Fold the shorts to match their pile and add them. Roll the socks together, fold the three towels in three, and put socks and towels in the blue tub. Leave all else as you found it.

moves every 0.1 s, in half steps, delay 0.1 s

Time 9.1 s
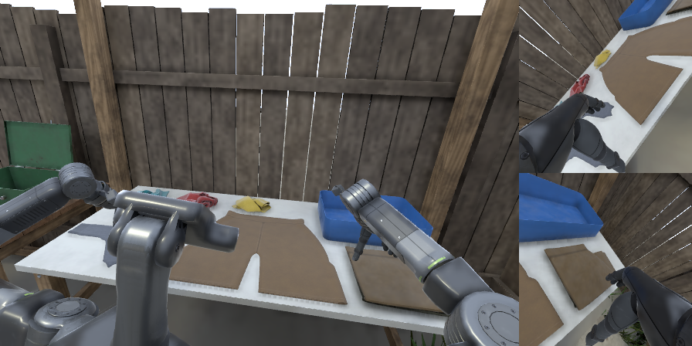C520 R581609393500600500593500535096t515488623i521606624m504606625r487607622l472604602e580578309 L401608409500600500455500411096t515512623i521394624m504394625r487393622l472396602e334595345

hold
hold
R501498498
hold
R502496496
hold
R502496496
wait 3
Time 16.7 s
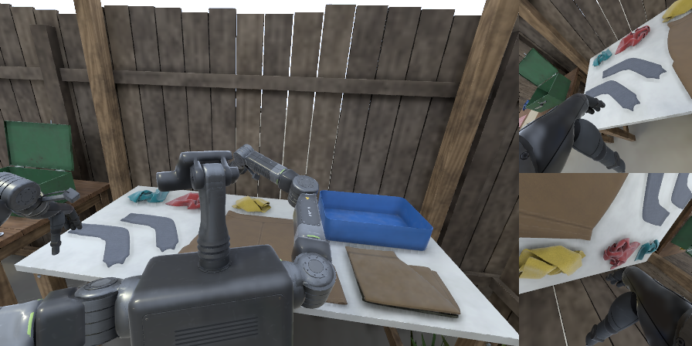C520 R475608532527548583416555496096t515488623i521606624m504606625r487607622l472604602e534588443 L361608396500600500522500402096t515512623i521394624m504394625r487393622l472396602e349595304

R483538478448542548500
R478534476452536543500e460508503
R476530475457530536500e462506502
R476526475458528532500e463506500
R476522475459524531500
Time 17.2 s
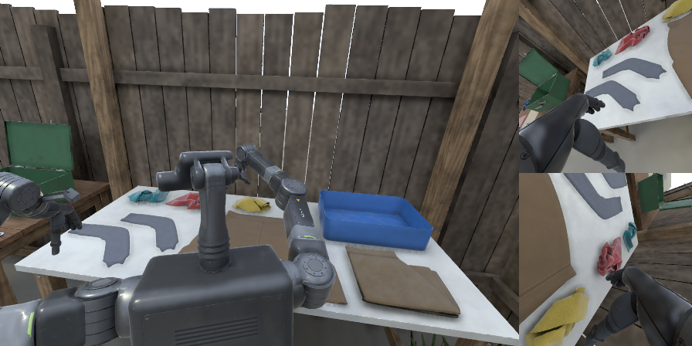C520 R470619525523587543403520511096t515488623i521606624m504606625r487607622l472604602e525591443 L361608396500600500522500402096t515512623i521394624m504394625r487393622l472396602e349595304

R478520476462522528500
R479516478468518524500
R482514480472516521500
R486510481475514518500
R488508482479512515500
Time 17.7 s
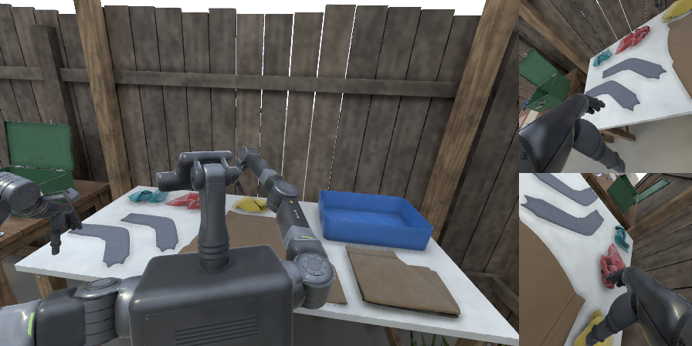C520 R464625519509598515403505523096t515488623i521606624m504606625r487607622l472604602e519593443 L361608396500600500522500402096t515512623i521394624m504394625r487393622l472396602e349595304

R491506485482508512500
R494502489488506508500
R497500492491504505500
hold
hold
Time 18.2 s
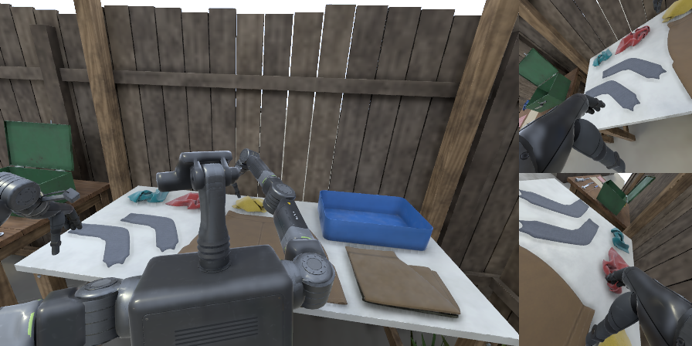C520 R461626515500600500405500530096t515488623i521606624m504606625r487607622l472604602e516594443 L361608396500600500522500402096t515512623i521394624m504394625r487393622l472396602e349595304

hold
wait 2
R503500497t500503501i500497501m500497500r500497500l500498501 L508498501500506500500t500497501i500503501m500503500r500503500l500502501
R503504497t500508501i500492501m500491500r500491500l500494503 L516500504500514500500t500492501i500508501m500509500r500509500l500506503
R503508499t500512501i500489501m500488500r500488500l500492504 L525502508500522500500t500488501i500511501m500512500r500512500l500508504
R501510498t500512500i500488500m500488500r500488500 L531504513500526500500t500488500i500512500m500512500r500512500
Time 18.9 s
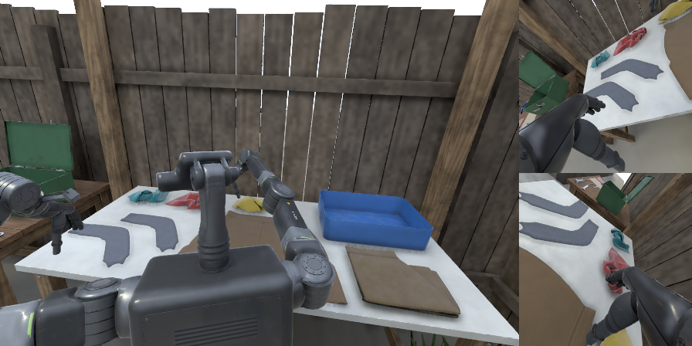C520 R461627515500600500405500530091t515493624i521599626m504600625r488600622l472600604e517595443 L363608396500600500516500401091t515506624i521401626m504400625r488399622l472400604e348596306

R501510498t500506500i500496500m500499500r500495500l501495502 L535506515500530500500t500494500i500504500m500501500r500506500l501505502
R503512497t500510501i500495501m500497500r500494500l501494503 L539510516502534501500t500490501i500505501m500503500r500506500l501507503
R503512497t500503500i500498500m500498500r500498500l500494502 L539512516502534501500t500497500i500502500m500502500r500502500
R503512497t500503500i500497500m500495500r500496500 L541512517500534500500t500497500i500503500m500505500r500503500
R503512499i500498499m500495500 L541514517500534500500m500505500r500502500
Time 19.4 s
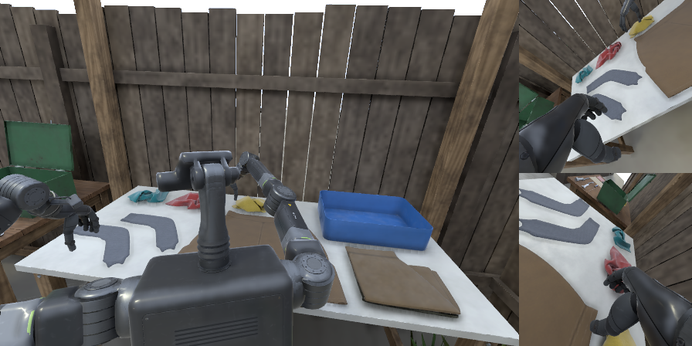C520 R460630515500600500405500530069t515506625i521589626m504592625r488590622l472590608e518597444 L371611401500600500489500401069t515494625i521411626m504408625r488410622l473409609e345599312

R501512498t500507500i500498500m500498500 L539516516500536500500t500494500i500502500m500502500
R501512498t501519499i500492500m500495500 L540518514500534500500t501481499i500508500m500504500
R501512498t500499500i500499500m500499500 L541518515500534500500t500499500i500499500m500501500
R503512499i500501500 L541520515500534500500t500507500i500499500
R503512499 L541520517501534498500
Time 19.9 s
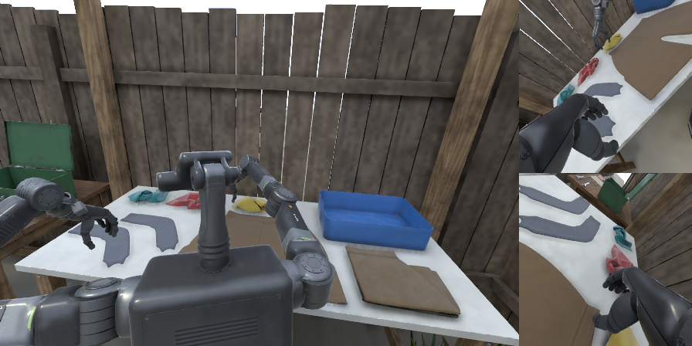C520 R460634516500600500405500530056t516514625i521585626m504587625r488588622l472590609e519599444 L381616405500600500459500409057t516485625i521414626m504413625r488412622l473410609e342603321

R503512497 L541522515501534498500
R502512496 L541522515500534500500
R502512496 L543524516500536500500
R503512499 L542524518500536500500
R503512499 L541524515500534500500
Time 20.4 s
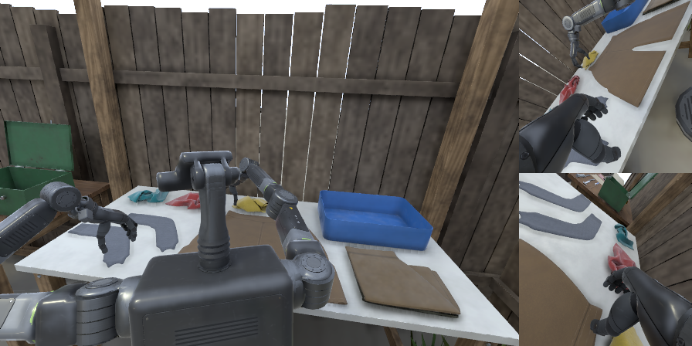C520 R460637516500600500404500530065t515507625i521587626m504587625r488588622l472590609e520601444 L390622409500600500436500423067t515494625i521413626m504413625r488412622l473410609e341608331

R501510498 L541524515500534500500
R502512496 L543526516500534500500e502524553
R503512497 L543528516502534501500e506524554
R503512497 L543532516502534501500
R503512499 L543536516500534500500
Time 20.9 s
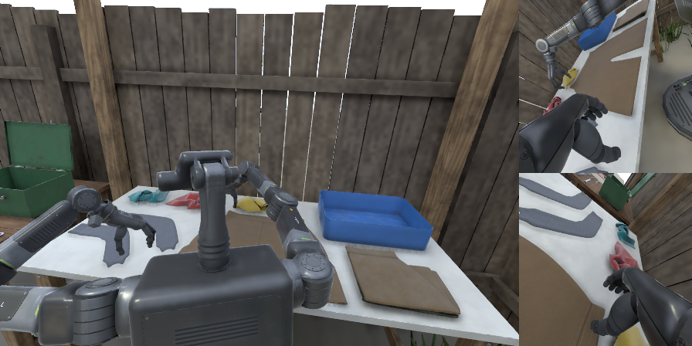C520 R460641516500600500404500530065t515507625i521587626m504587625r488588622l472590609e520603445 L400629414500600500416500446067t515494625i521413626m504413625r488412622l473410609e341614345

R501512498 L543538516500534500500
R501512498 L544538514500534500500
R502512496 L544540514500534500500
R503512497 L544542514500534500500
R503512497 L543542516500534500500
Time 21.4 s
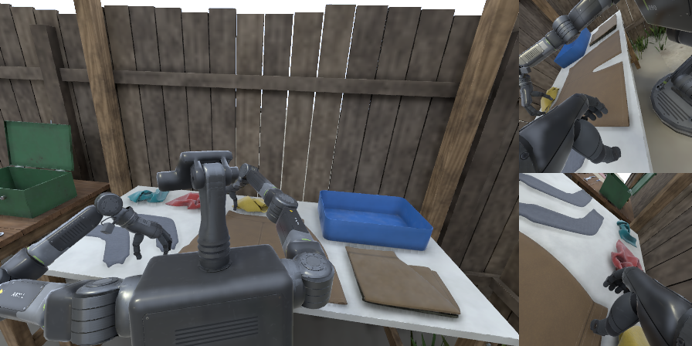C520 R460645516500600500405500530065t515507625i521587626m504587625r488588622l472590609e520605445 L411639418500600500404500474067t515494625i521413626m504413625r488412622l473410609e345623359

R503510497 L540538512500530500500
R502506496 L532532511502524501500
R502504496 L523522507502518501500
L514512504
hold
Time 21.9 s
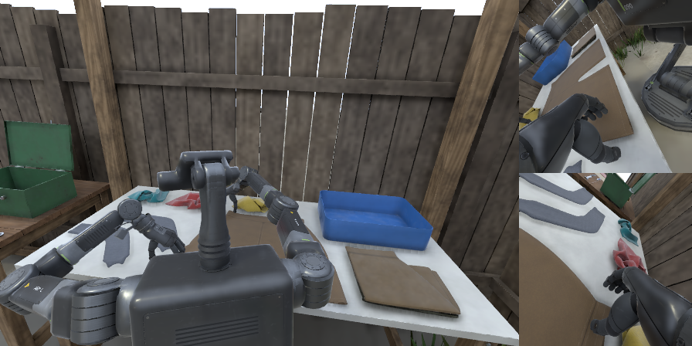C520 R460647516500600500405500530065t515507625i521587626m504587625r488588622l472590609e521607445 L419648421500600500400500498067t515494625i521413626m504413625r488412622l473410609e350630370

hold
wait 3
L503496497
hold
hold
hold
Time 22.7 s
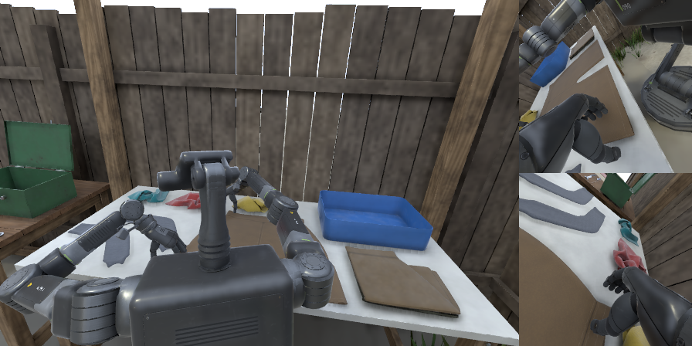C520 R460648516500600500404500530065t515507625i521587626m504587625r488588622l472590609e521607445 L420649421500600500400500499067t515494625i521413626m504413625r488412622l473410609e351630370

R504502495 L503500499
R504506495e504498502 L503504499
R503514497 L503510499
R503516497 L501514498
R502520496 L501516498
R503520497 L501518498
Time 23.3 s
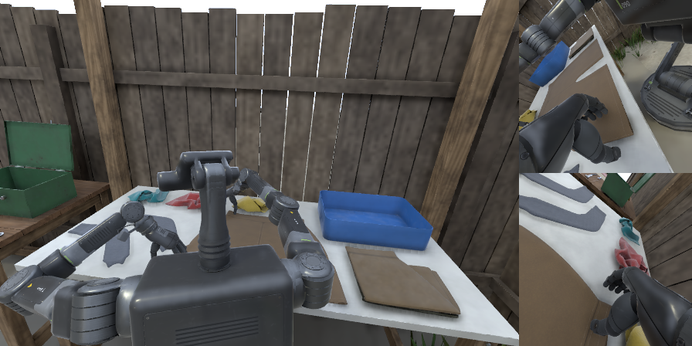C520 R460651516500600500404500530066t515507625i521587626m504587625r488588622l472590609e522608445 L420651421500600500400500499067t515494625i521413626m504413625r488412622l473410609e351632369

R503520497 L503518499
R503518497 L503516499
R502514496 L503512499
R501510498 L501508498
hold
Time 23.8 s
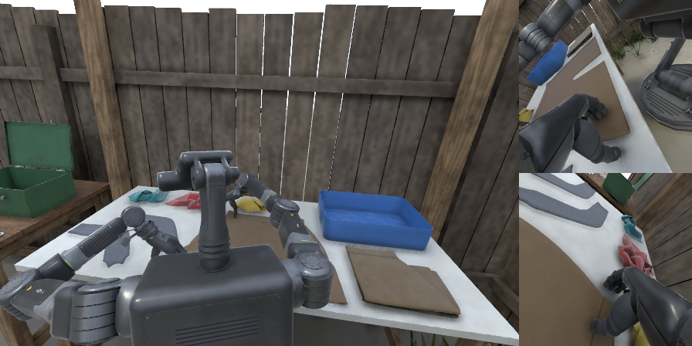C520 R460656516500600500405500530066t515506625i521587626m504587625r488588622l472590609e522611445 L420656421500600500400500499066t515494625i521413626m504413625r488412622l473410609e351633368

L501502498500500500500
hold
L503502499i500500499
hold
R503502497t500505500i500496500m500495500r500495500l500493501 Lt500496500i500504500m500505500r500505500l500504500
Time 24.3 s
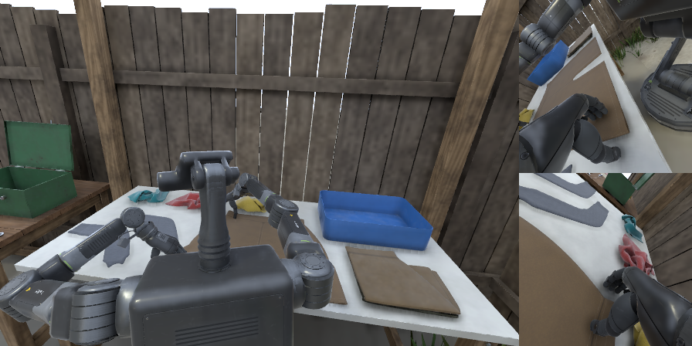C520 R460656516500600500404500530066t515506625i521587626m504587625r488588622l472590609e522611445 L420656421501600500400501499067t515494625i521412625m504413625r488412622l473410609e350633368

R506502496 L505502498i500506500
R508502497i500496500m500495500r500495500l500494500 L507502499r500505500l500504500
R508502497t500505500i500496500m500495500r500495500l500496500 L507502499t500497499i500506500m500505500r500505500l499504500
R506502496t500504500i500495500m500495500r500495500l500496500 L505502498t500496500i500506501m500505501r500505500l500505500
R506502496t500504500m500495500r500495500l500495500 L505502498t499496500r500505500l500504500
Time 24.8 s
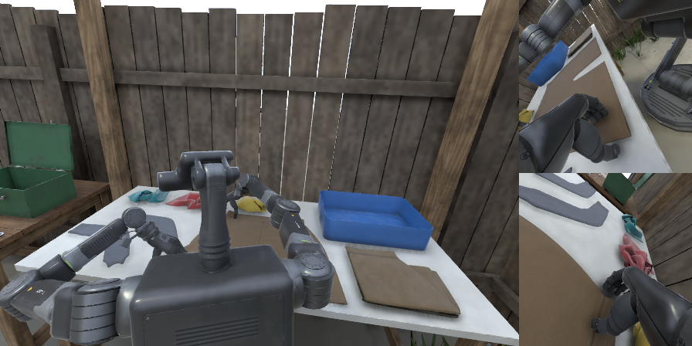C520 R461656516500600500405500530056t515510624i521581626m504581625r488581622l472581609e523611445 L421656421501600500400501499056t516489624i521418625m504418625r488419622l473417609e351633368

R506502496t500505500i500495500m500495500r500495500l500495500 L505502498t499495500i500505500m500505500r500505500l500504500
R506502496t500505500i500495500m500495500r500495500l500495500 L505502498t500496500i500505500m500505500r500505500l500504500
R506502496t500505500i500494500m500495500r500495500l500495500 L505502498t500496500i500505500m500505500r500505500l500504500
R508502497t500505500i500494500m500495500r500495500l501495500 L505502498t500496500i500505500m500505500r500505500l500504500
R508502497t500505500i500494500m500495500r500495500l501495500 L505502498t500496500i500506500m500505500r500505500l500505500
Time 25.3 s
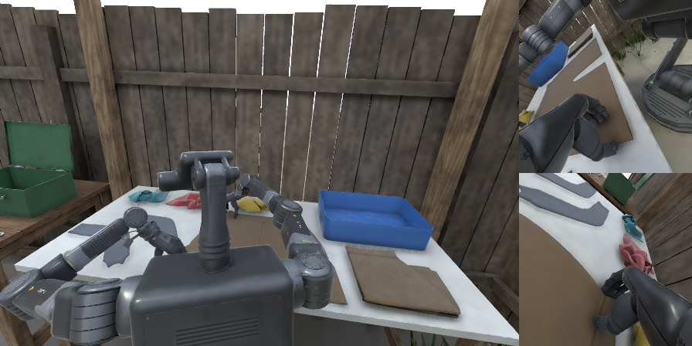C520 R462656515500600500404500530042t515515624i521573626m504572625r488573622l472572609e526611445 L423656421501600500400501499044t515483624i521424626m504424625r488427622l473424609e351634369

R506502496t500505500i500494500m500495500r500495500l500495500 L505502498t500496500i500506500m500505500r500505500l500505500
R506502496t500505500i500494500m500495500r500495500l500495500 L504502500t500496500i500506500m500505500r500505500l500505500
R506502496t500505500i500493500m500495500r500495500l500495500 L504504500t500496500i500507500m500505500r500505500l500505500
R508502497t500506500i500493500m500495500r500495500l500495500 L505504498t500495500i500507500m500505500r500505500l500505500
R508504497t500506500i500493500m500495500r500495500l500495500 L505504498t500495500i500507500m500505500r500505500l500505500
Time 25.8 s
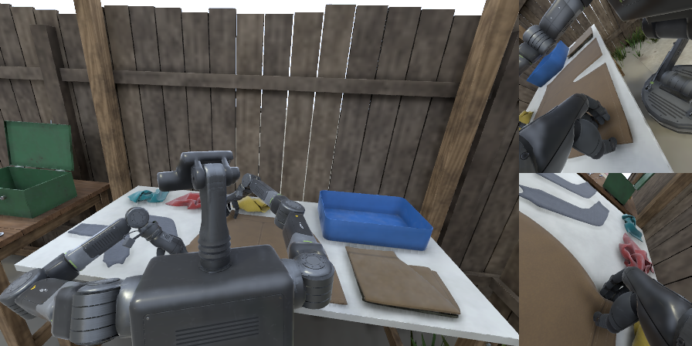C520 R463656515500600500404500530030t515520625i521565626m504565625r488566622l472565609e527612445 L424655421501600500400501499033t515478624i521430626m504430625r488434622l472431609e352634370

R508504497t500506500i500493500m500495500r500495500l500495500 L504504500t500495500i500508499m500506500r500505500l500505500
R506504496t500506500i500493499m500495500r500494500l500495500 L504504500t500495500i501508499m500506500r500505500l500505500
R506504496t500507500i500492499m500495500r500494500l500495500 L503504499t500495500i501508499m500506500r500505500l500505500
R506504496t500507500i500493500m500495500r500494500l500495500 L503504497t500495500m500506500r500505500l500505500
R506504496t500508500i500494500m500494500r500494500l500494500 L505504498t500495500i500506500m500506500r500505500l500505500
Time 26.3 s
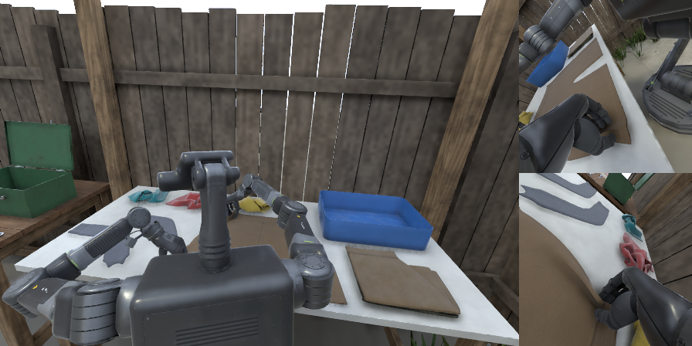C520 R465656514500600500404500530013t515527625i521554626m504557626r488557622l472557609e530612445 L425656421501600500400501499016t515470625i521439626m504439626r488443622l472440609e352634371

R506504496t500508500i500494499m500494500r500494500l500494500 L505502498t500494500i500506500m500506500r500505500l500506500
R507504499t500508499i500494498m500494499r500494499l501494500 L505502498t500494500i500506500m500506500r500505500l500506500
R507504499t500509499m500494499r500494499 L505504498t500494500i500507500m500506500r500505500l500506500
Rt500511497i499495498m500498499 Lt500493499i500507499m500506499r500505500l501506500
Rt502525492i498487495m500495497 Lt500492499i500508498m500506499
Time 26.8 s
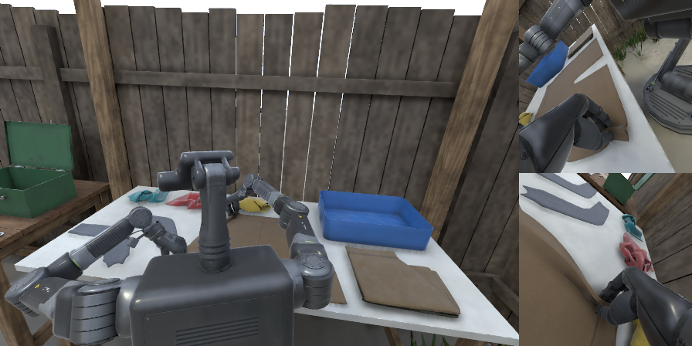C520 R466655514500600500404500530003t516532625i521551626m504551626r487548622l473549609e531612445 L427655422500600500400500499003t514464625i521447626m504447626r488450622l472449610e353635372

Rt504537483i497480490m501491494 Lt501495499m500506499
Rt504540480i497477489m501489494r500499500 Lt501490497i499506498m500503499r500502499
Lt503475491i498513495m501506497
Lt505463483i497520491m501509495
Rt504540480m500488494 Lt506460479i498523489m501511494
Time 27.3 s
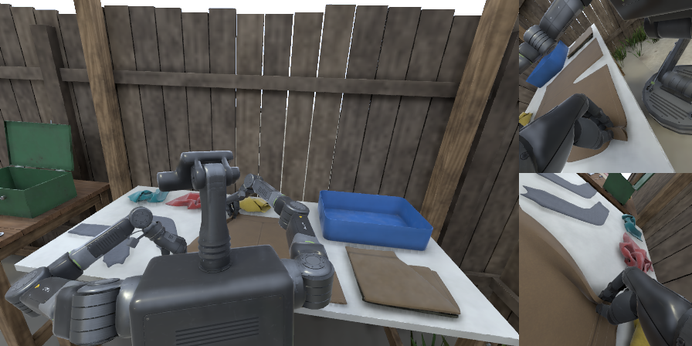C520 R466655514500600500405500530002t516533625i522549625m505551626r487549622l473549609e532612445 L427655421500600501400500499000t514463625i521448626m504449626r487453622l473451609e353635372

hold
Li497523489m502511494
Rt504541480m502488494 Lt506461480
L501504498
R503504497 L501502498
R503502497m502488494 L503496497i497524488
R503496497 L506486496
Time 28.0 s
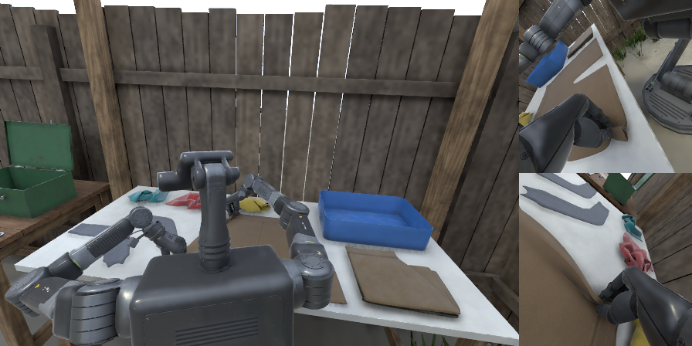C520 R466655514500600500405500530001t516533625i522549625m503551626r487548622l473549609e532612445 L426655421500600500400500499000t514461625i521448626m502450625r487453622l473451609e353634373

R505490498 L510470496e501484513
R507484499 L514458497
R507478499 L517452496
R508476497 L519452495
R508476497 L522452494
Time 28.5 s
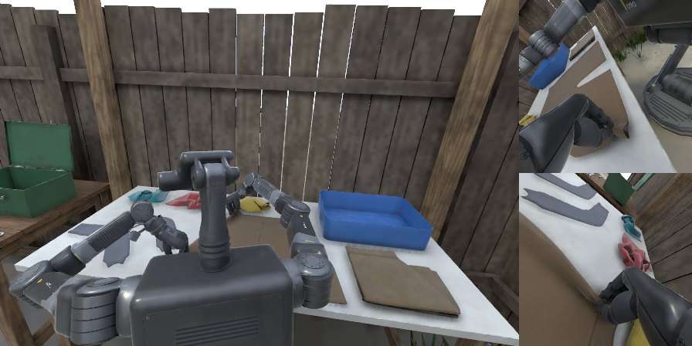C520 R467653514500600500404500530001t516533625i522549625m502550626r487548622l473549609e533611445 L429648421500600500400500499000t514460625i522449626m502451625r487453621l473451609e354631376

R508478497 L521452496
R507478499 L524450495
R507478499 L526452496
R508478497 L528452494
R510480496 L528454494
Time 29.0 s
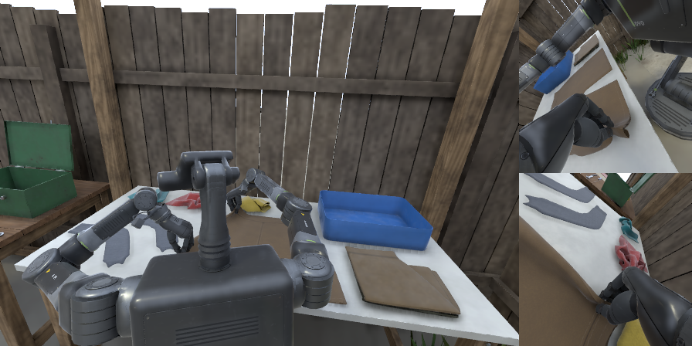C520 R468648514500600500405500530001t516533625i522549625m502550626r487548622l473549609e534609445 L434636420500600500400500499000t514460625i522449626m502451625r487453621l473451609e357626384

R512480498 L531454493
R512478498 L533456494
R512478498 L534458492
R514480497 L535460493
R514482497 L535464493
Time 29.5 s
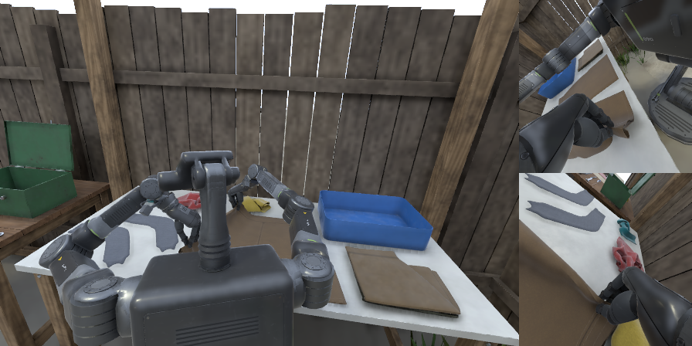C520 R471642514500600500405500530001t516533625i522549625m502550626r487548622l473549609e536606445 L443625419500600500400500499000t514460625i522449626m502451625r487453621l473451609e363619394

R514482497 L537466494
R512482496 L540468493
R515482495 L542468494
R515482495 L542470492
R517482496e509486499 L544472492
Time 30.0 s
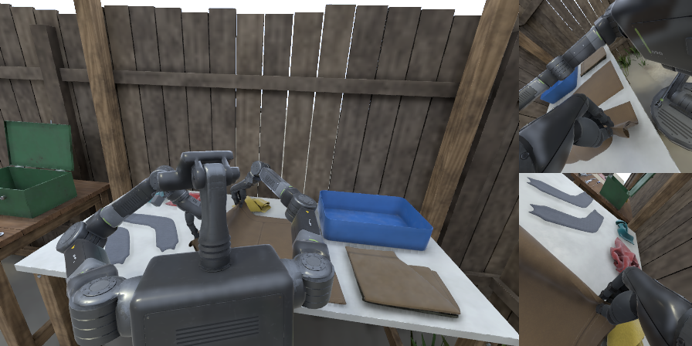C520 R474639514500600500405500530001t516533625i522549625m502550626r487548622l473549609e538605445 L451617418500600500400500499000t514460625i522449626m502451625r487453621l473451609e369614400

R515484495 L544476492e529474525
R514484497 L542478494
R512488496 L534482492
R510490498 L525488493
L513494495
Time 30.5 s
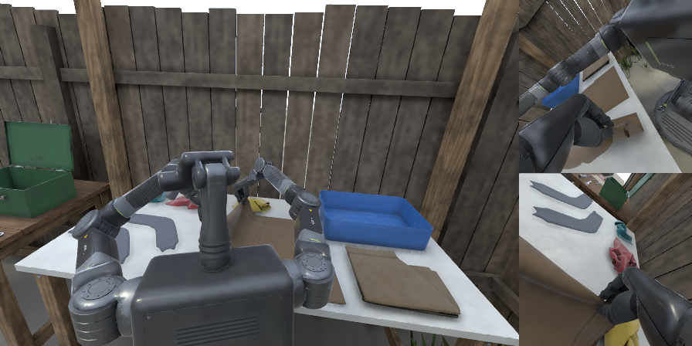C520 R478635514500600500405500530001t516533625i522549625m502550626r487548622l473549609e541603445 L462612416500600500400500499000t514460625i522449626m502451625r487453621l473451609e377607407

L505496498
R499496497
hold
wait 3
R497498497 L497498497
hold
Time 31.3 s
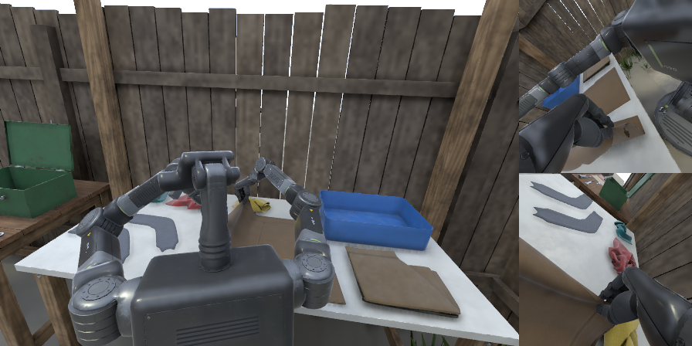C520 R478635514500600500405500530001t516533625i522549625m502550626r487548622l473549609e541602445 L464611416500600500400500499000t514460625i522449626m502451625r487453621l473451609e378607407

hold
hold
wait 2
B500499500
B497493500
B493481500
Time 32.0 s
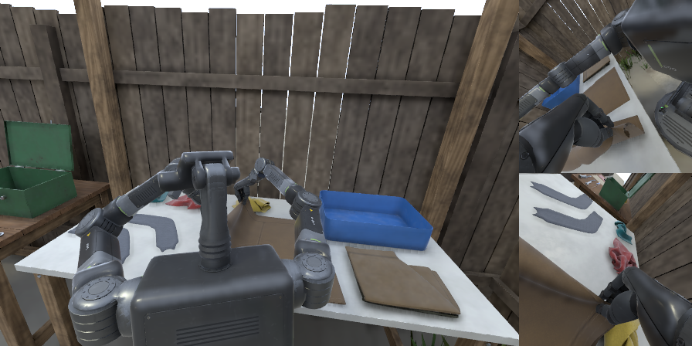C520 R478635514500600500405500530001t516533625i522549625m502550626r487548622l473549609e542602445 L464611416500600500400500499000t514460625i522449626m502451625r487453621l473451609e378607407

L506498496 B488467500
B484456500
B481447500
B479442500
B479441500
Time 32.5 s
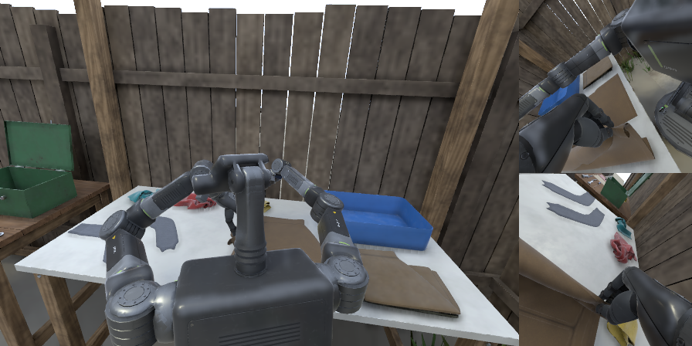C520 R500635511500600500405500530001t516533625i522549625m502550626r487548622l473549609e561602442 L486611413500600500400500499000t514460625i522449626m502451625r487453621l473451609e397607405

B479444500
B482450500
B485459500
B489471500
B494484500
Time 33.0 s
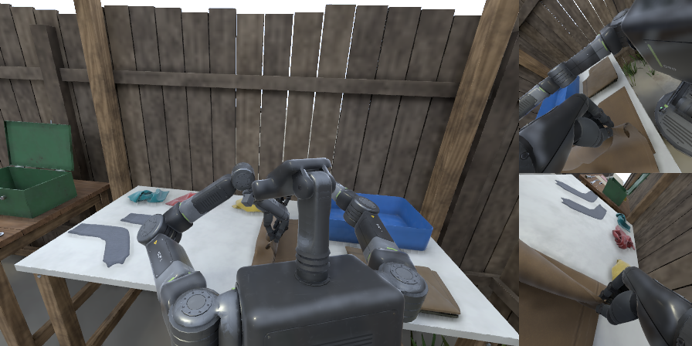C520 R528635507499600500405500530001t516533625i522549625m502550626r487548622l473549609e589602439 L514611410499600500400499499000t514460625i522449626m502451625r487453621l473451609e425607401

hold
hold
hold
hold
hold
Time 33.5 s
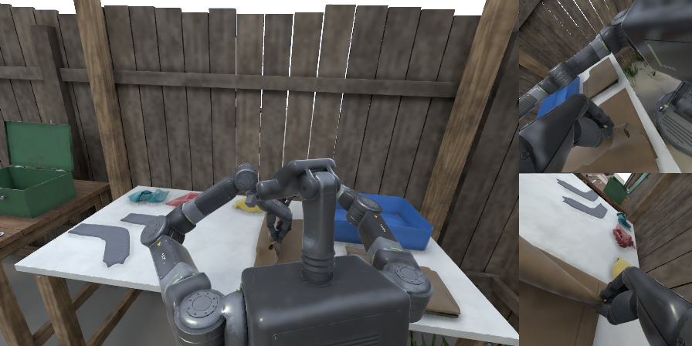C520 R529635507500600500404500530001t516533625i522549625m502550626r487548622l473549609e593602438 L515611410500600500400500499000t514460625i522448626m502451625r487453621l473451609e429607401

hold
hold
hold
hold
hold
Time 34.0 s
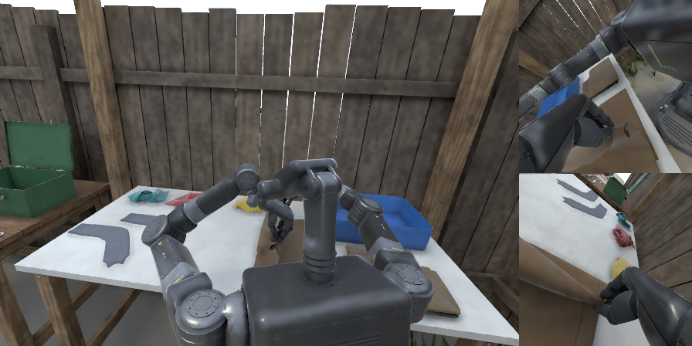C520 R530635507500600500404500530001t516533625i522549625m502550626r487548622l473549609e593602438 L515611410500600500400500499000t514460625i522448626m502451625r487453621l473451609e429607401

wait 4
R503498497 L510500496
R508502497502498501500 L522504494500502500500
R512506496 L536510491501502503500
R513508495501496503500 L544514492501502503500
R515508495 L550518490501504503500
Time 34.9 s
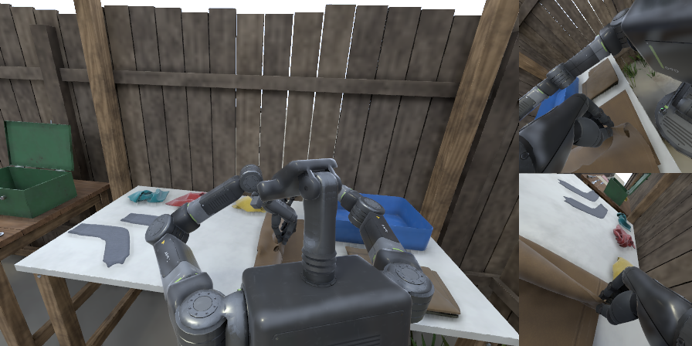C520 R531636507499600500404499529001t516533625i522549625m502550626r487548622l473549609e595604438 L520613409499600500400499500000t514460625i522448626m502450625r487453621l473451609e434606404

R515510495501496503500 L550520490
R515510495501496503500 L550524488499504502500
R515512495501496503500 L550526490
R515512495501496503500 L548528490499504502500
R513514495501496503500 L545528491501504503500
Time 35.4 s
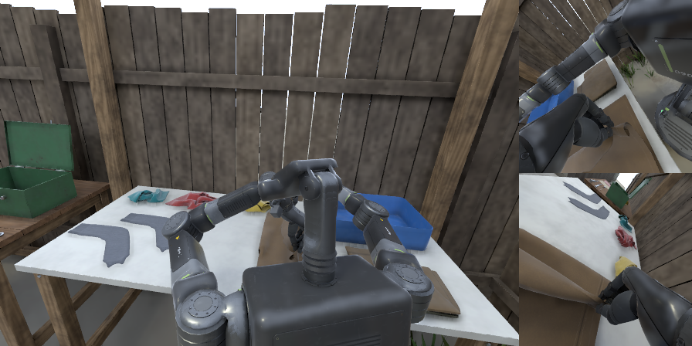C520 R535639506497600501403497526001t516533625i522549625m502550626r487548622l473549609e599606437 L532618407497600500400497503000t514460625i522448626m502451625r487453621l473451609e442607408

R513512495501496503500 L541532491
R513512495 L539534490502504501500
R510514496499496502500 L539538490500504500500
R510514496499496502500 L537540489501504503500
R510514496501496503500 L537544489
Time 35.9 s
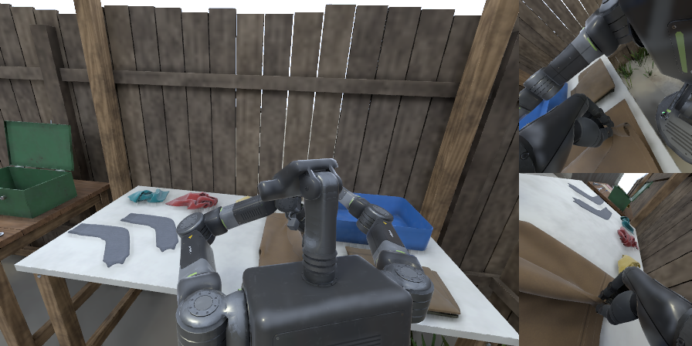C520 R538644506495600501403495522001t516533625i522550625m502550626r487548622l473549609e602610437 L544628405495600500400495506000t514460625i522448626m502451625r487453621l473451609e453611411

R510514496501496503500 L534544490501504503500
R510516496501496503500 L532546492
R508514497501496503500 L529544493501504503500
R508514497 L527546492501504503500
R508514497501496503500 L525546491501504503500
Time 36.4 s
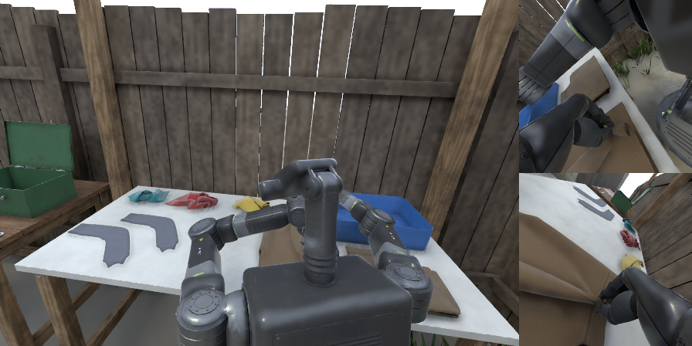C520 R541648506492600501402492519001t516533625i522550625m502550626r487548622l473549609e605613436 L552640404492600501401492510000t514460625i522448626m502451625r487453621l473451609e460616412

R508516497 L523546492501504503500
R506514496501498503500 L520542493e517514501
R506510496501498503500 L516534494499502502500e511504500
R503506497 L511524494e506496500
R501502498 L506512496502502501500e504496502
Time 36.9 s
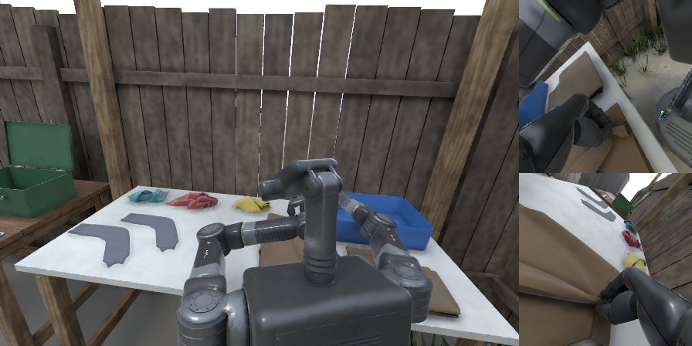C520 R543652505490599502402490516001t516533625i522550625m502550626r487548622l473549609e606616435 L557651403490599501401490512000t514459625i522448626m502451625r487453621l473451609e464619413

hold
R499498497
hold
hold
hold
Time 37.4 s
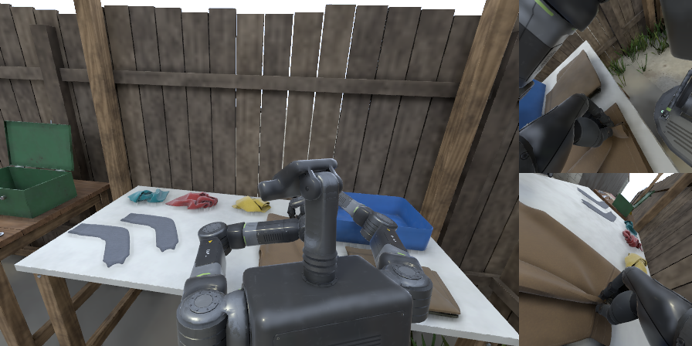C520 R543653505490599502402490516001t516533625i522550625m502550626r487548622l473549609e606616435 L558652402490599502401489513000t514460625i522448626m502451625r487453621l473451609e464619413

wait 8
R502496496t504539482i497479490r500500499l499501500 L502498496t506465481i496522489m503510495r500499500l499499500e500492500
R505496498499500497500t502523491i499495498m502499497r499509501l499506501 L506498496t503481491i498508496m502500498r499491502l499494501e501484503
R508494497t499497499i500515501m502517500r499521501l497518502 L508496497499500497500t501509500i499487501m502483501r499480502l497480502e501480503
R508496497500500496500t499483499i500528501m501523500r500529501l500527500 L508496497t501524500i500476499m501477500r500476501l499472500e501482503
R508494497t499479499i499526498m501520499r500521500l501522499 L508496497t501529501i499476499m501480500r500478499l501477499e502480501
R506494496500500496500m501515499r501511499 L508496497t500520500m501485500r501487498e504480502
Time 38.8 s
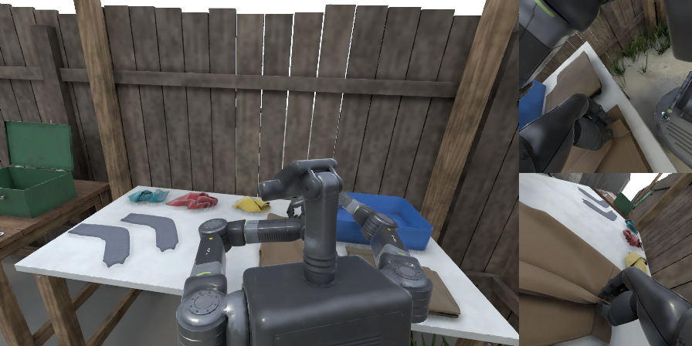C520 R545652505492600501402492516027t515526624i521568627m503568626r486572623l471571611e607615435 L560652402491600501401490513025t515472625i522432626m503432625r487432623l470428611e465614413

R508494497t500494500i500505499m501507500l501506499 L508496497t500507499i499494499r501493499l502495499e504480502
R506496496500500496500r501501499 L508496497501500498500i499500500m500496500e504480502
R508496497 L508496497t500499500i500501500m500499500r500499500e504480502
R507494494499500497500 L506496496e504480502
R509494495499500497500 L508496497e504480502
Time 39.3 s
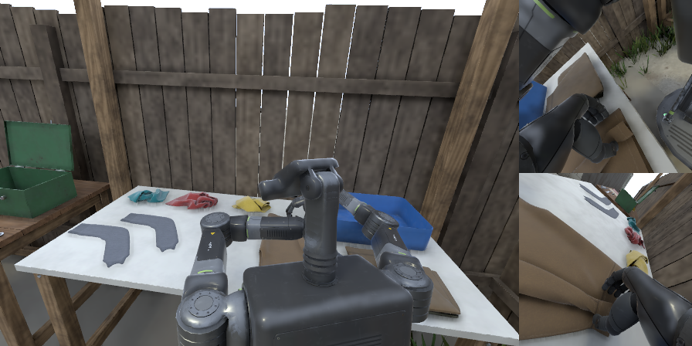C520 R547652505495600501402495516048t515515624i521578625m504578626r487578622l472580609e607614435 L562652402491600501401491513048t515485624i521422625m504422625r488422622l473420609e466608414

R506494496500500496500 L508496497499500497500e504480500
R508494497 L508496497e504482500
R506494496500500496500 L506496496e504482500
R508496497 L508496497e506480500
R506494496500500496500 L508496497e506482500
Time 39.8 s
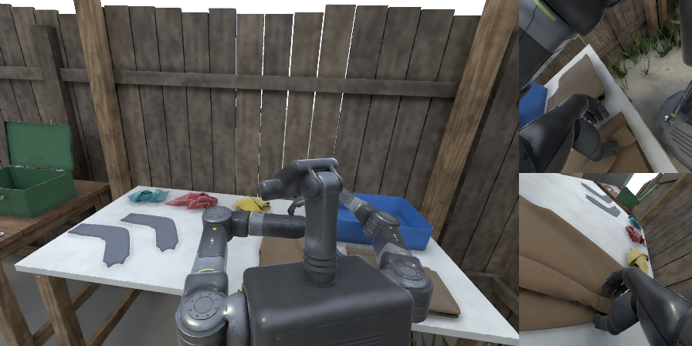C520 R549651504498600500401498516048t515515624i521578625m504578626r488578622l472580609e608613435 L564651401492600501401492513047t515484624i521422625m504422625r487422622l473420609e467603414

R508494497 L508496497501500498500e506490500
R506494496 L506496496
R503498497501500498500
hold
hold
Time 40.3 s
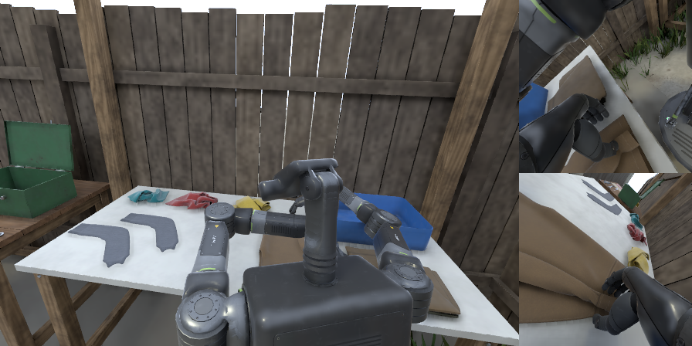C520 R551650504500600500401500517047t515515624i521578625m504578626r488578622l472580609e609613435 L566651401493600501401493513047t515484624i521422625m504422625r487422622l473420609e468601414

R499496497 L499498497
hold
hold
R497490492t500504500i500497500m500497500r500497500l500498500 L496490498t500497500i500503500m500503500r500503500l500502500
R494480484t500509500i500492500m500491500r500491500l500492500 L491482501t500492500i500508500m500509500r500508500l500507500
R490470478t500512500i500488500m500487500r500488500l500489500 L486474503t500488500i500512500m500512500r500512500l500511500
